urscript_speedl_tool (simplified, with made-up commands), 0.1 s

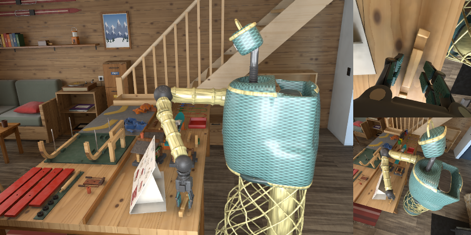R 6 920 1304, 0 100 0, 96 0 -27, 51. Base. Camera 951, -1 32 95, 100 4 0

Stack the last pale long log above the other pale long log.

speedl(in_tool([0.000, 0.000, 0.000, 0.00, 0.00, 0.00]), a=5)
rq_move(225)
set_base([0.000, 0.000, 0.00])
